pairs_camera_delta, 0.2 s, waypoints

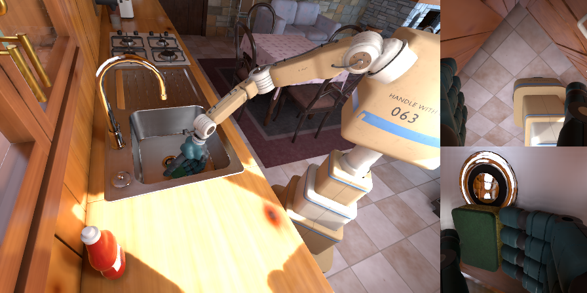R -165 107 970, -38 73 56, 75 -11 65, 65, tips 0 -98 179, 43 -8 168, 14 -8 168, -14 -8 168, -43 -8 168. L 587 547 420, -13 69 71, -90 -39 20, 156, tips 0 97 180, 43 -93 183, 14 -93 183, -14 -93 183, -43 -93 183. Camera 797, 14 -69 -71

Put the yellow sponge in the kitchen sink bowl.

R: position x=+0 y=+0 z=+0 rotation rx=+0.1 ry=+0.0 rz=+0.0 grip=+5 thumb thumb_x=+0 thumb_y=-6 thumb_z=-3 index index_x=+0 index_y=-1 index_z=+0 middle middle_x=+0 middle_y=-1 middle_z=+0 ring ring_x=+0 ring_y=-1 ring_z=+0 little little_x=+0 little_y=-1 little_z=+0 | L: position x=+0 y=+0 z=+0
